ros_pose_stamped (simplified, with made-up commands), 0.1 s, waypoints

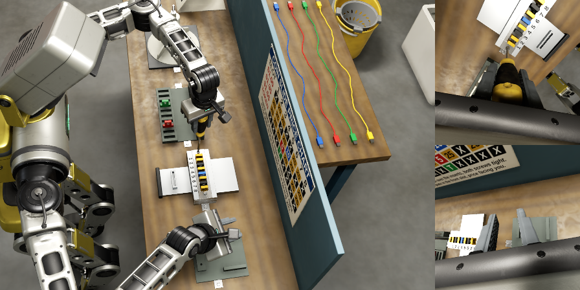R 483 -277 1018, 68 33 -65, 21 -94 -26, 30. L 454 45 1018, 0 0 -100, -95 -32 0, 33. Base. Camera 269 -711 2166, 16 51 -85, 98 -18 8
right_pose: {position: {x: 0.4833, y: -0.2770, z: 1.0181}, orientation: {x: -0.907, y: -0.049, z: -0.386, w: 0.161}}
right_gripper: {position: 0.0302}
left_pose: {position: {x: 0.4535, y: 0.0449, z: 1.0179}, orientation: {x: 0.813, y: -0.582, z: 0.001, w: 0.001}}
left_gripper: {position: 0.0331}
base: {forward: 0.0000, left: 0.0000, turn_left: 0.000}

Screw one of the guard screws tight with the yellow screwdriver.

right_pose: {position: {x: 0.4835, y: -0.2761, z: 1.0175}, orientation: {x: -0.907, y: -0.054, z: -0.385, w: 0.162}}
left_pose: {position: {x: 0.4519, y: 0.0450, z: 1.0148}, orientation: {x: 0.550, y: -0.835, z: 0.001, w: 0.001}}
left_gripper: {position: 0.0000}
base: {forward: 0.0004, left: -0.0001, turn_left: -0.001}
